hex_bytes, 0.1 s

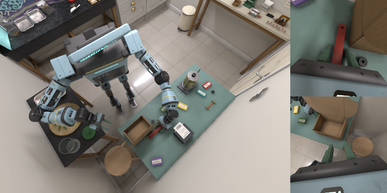R -281 947 150, 61 77 -20, -32 1 -95, 34. L 86 1152 149, -52 71 -47, -66 0 75, 46. Base. Camera 1168, -2 93 37, 100 2 0

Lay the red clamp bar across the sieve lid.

800800800800800800B14800800800800800800EB4800800800
